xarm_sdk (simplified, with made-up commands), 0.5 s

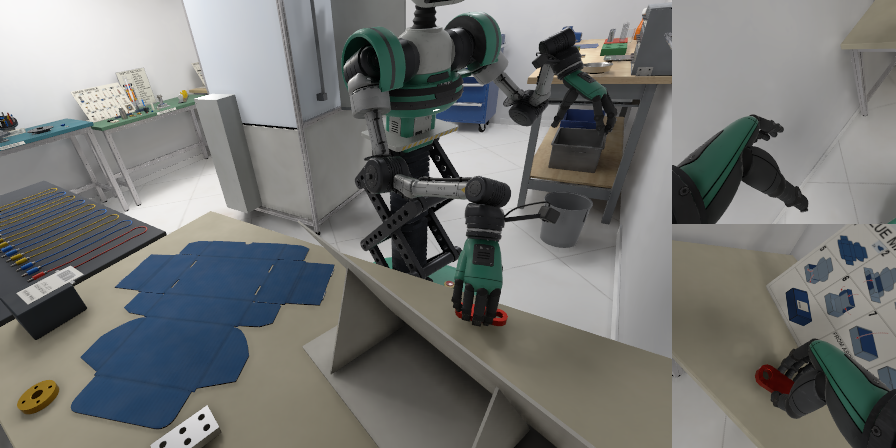R 576 -397 832, -2 0 -100, 59 -81 -1, 26, tips 15 25 124, 21 66 126, 4 66 125, -13 66 122, -28 61 109. L 425 166 1015, 0 0 -100, -100 0 0, 96, tips 15 12 123, 21 -106 124, 4 -106 125, -12 -107 122, -28 -104 102. Base. Camera 845 -845 1333, -74 43 -51, 55 83 -11
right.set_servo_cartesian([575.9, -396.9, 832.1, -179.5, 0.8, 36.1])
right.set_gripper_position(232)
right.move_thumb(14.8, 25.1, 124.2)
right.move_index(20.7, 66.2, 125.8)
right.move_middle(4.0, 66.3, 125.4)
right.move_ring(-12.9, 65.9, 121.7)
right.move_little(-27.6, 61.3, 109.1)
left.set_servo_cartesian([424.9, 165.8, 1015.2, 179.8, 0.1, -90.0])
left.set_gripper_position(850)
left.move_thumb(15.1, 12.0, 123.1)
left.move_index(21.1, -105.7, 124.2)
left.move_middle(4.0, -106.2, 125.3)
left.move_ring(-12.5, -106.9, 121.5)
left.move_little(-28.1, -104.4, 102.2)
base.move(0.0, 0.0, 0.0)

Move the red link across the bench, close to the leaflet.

right.set_servo_cartesian([574.1, -397.0, 815.3, -179.6, 0.4, 36.2])
right.set_gripper_position(107)
right.move_thumb(14.7, 32.0, 123.2)
right.move_index(20.7, 62.1, 124.8)
right.move_middle(4.0, 64.2, 125.3)
right.move_ring(-12.9, 64.8, 121.7)
left.set_servo_cartesian([424.4, 165.8, 1015.5, 179.8, 0.0, -90.0])
base.move(0.0, -0.1, 0.0)
